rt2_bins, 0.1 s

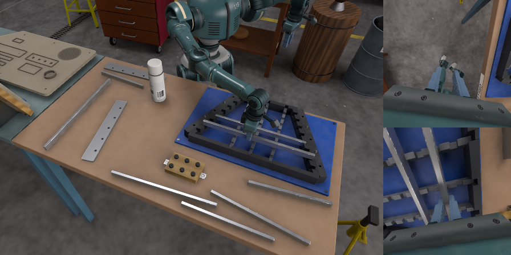R 647 -190 74, 0 0 -100, 62 -78 0, 12. L 325 246 209, 0 0 -100, 38 -92 -1, 28. Base. Camera 1159 -727 936, -58 31 -75, 47 88 0

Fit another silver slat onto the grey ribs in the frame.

0 127 127 127 128 128 130 255 128 128 128 128 128 128 190 128 128 128
